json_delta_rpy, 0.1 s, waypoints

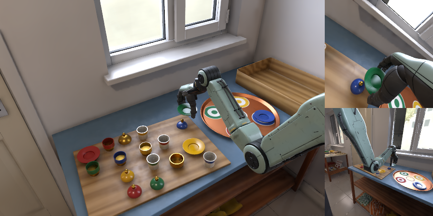R 689 -58 854, 0 1 -100, 99 -15 0, 90, tips 20 2 149, 31 111 150, 8 111 150, -13 51 68. Base. Camera -27 502 1543, 69 -41 -60, -54 -84 -4

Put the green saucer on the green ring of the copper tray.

{"arm": {"position": {"x": -9.1, "y": -89.0, "z": 0.0}, "rotation": {"roll": -0.3, "pitch": 0.0, "yaw": -10.8}, "grip": 0.65, "thumb": {"thumb_x": 0.1, "thumb_y": 7.3, "thumb_z": 1.1}, "index": {"index_x": -0.9, "index_y": -3.5, "index_z": 0.9}, "middle": {"middle_x": 0.1, "middle_y": -3.9, "middle_z": -0.1}, "ring": {"ring_x": 0.0, "ring_y": 1.3, "ring_z": -0.4}}, "base": {"forward": -0.2, "left": 0.0, "turn_left": 0.1}}
